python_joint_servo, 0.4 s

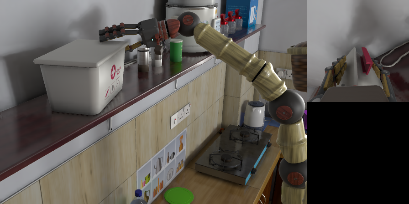R joints -11 7 -2 55 33 49 21, 675 244 1924, 78 57 -24, 23 -62 -75, 80. Torso joints 384. Camera -150 1083 2175, 56 -74 -37, -80 -60 0
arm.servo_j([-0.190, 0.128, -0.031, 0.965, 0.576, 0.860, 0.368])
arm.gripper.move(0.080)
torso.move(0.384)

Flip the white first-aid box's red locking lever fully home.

arm.servo_j([-0.217, 0.147, -0.040, 0.928, 0.483, 0.875, 0.242])
arm.gripper.move(0.066)
